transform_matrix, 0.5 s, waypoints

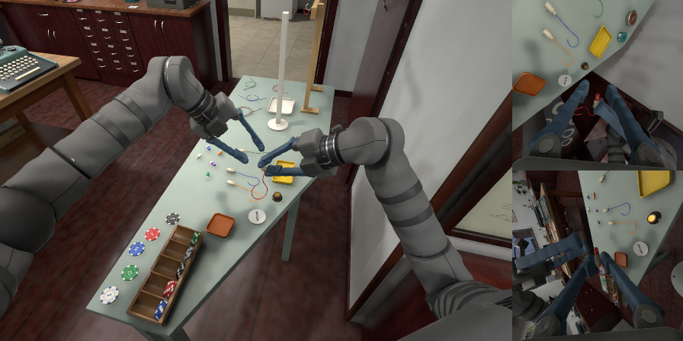R 519 -213 187, 59 55 -59, -37 -47 -80, 12. L 577 -191 195, -9 -58 -81, -6 -81 59, 36. Camera 96 -28 629, 67 -24 -71, -35 -94 0
right matrix: 0.722 -0.366 0.588 0.519 -0.688 -0.469 0.554 -0.213 0.073 -0.804 -0.590 0.187; gripper: 0.012
left matrix: 0.994 -0.056 -0.090 0.577 -0.099 -0.806 -0.584 -0.191 -0.040 0.589 -0.807 0.195; gripper: 0.036

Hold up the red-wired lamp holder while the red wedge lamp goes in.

right matrix: 0.828 -0.077 0.555 0.584 -0.402 -0.772 0.492 -0.224 0.391 -0.631 -0.670 0.178; gripper: 0.006
left matrix: 0.994 -0.060 -0.096 0.581 -0.105 -0.803 -0.586 -0.125 -0.041 0.592 -0.805 0.237; gripper: 0.051
